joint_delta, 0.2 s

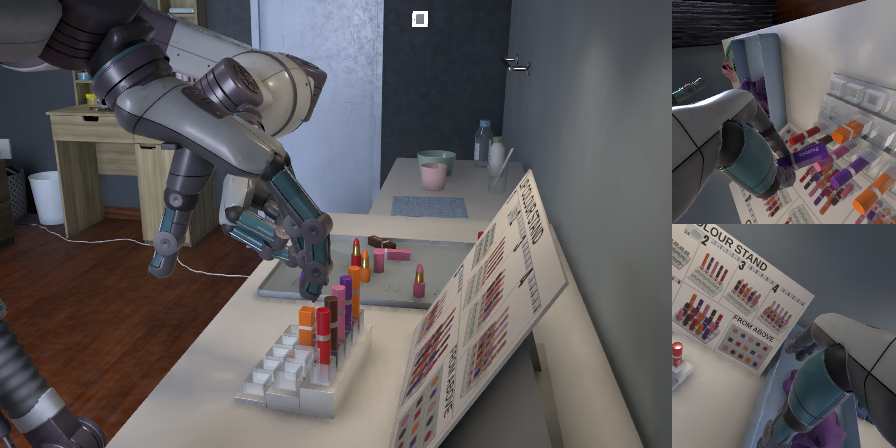R joints 106 76 -85 136 -127 72 -114, 581 -280 253, 0 0 -100, 100 0 0, 119, tips 21 -14 152, 30 130 154, 6 130 155. L joints 86 43 -83 135 29 -58 -32, 579 -35 187, 84 -3 -55, 23 93 30, 3, tips 20 -40 153, 24 -73 155, 9 -56 79. Torso joints 475. Base. Camera 793 -796 462, -22 93 -30, 97 23 0

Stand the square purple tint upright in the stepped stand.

R500500500500500500501500t500500500i500500500 L398458501495284474576497t504485496i502514495m500500500 B500500500
